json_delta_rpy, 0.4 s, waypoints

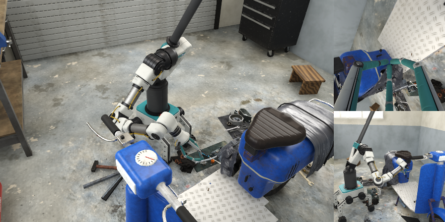R 639 -371 595, 58 30 -76, -81 17 -56, 5, tips 0 -9 199, 8 4 200, -7 4 199. Base. Camera 1129 -1244 1680, -50 61 -62, 77 64 0

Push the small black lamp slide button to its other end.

{"arm": {"position": {"x": -52.0, "y": -75.6, "z": 148.5}, "rotation": {"roll": -2.6, "pitch": 9.8, "yaw": -19.8}, "thumb": {"thumb_x": 0.0, "thumb_y": 0.5, "thumb_z": -0.3}, "index": {"index_x": -0.1, "index_y": -0.1, "index_z": 0.0}, "middle": {"middle_x": -0.3, "middle_y": 0.1, "middle_z": 0.1}}, "base": {"forward": -0.1, "left": 0.0, "turn_left": 0.0}}
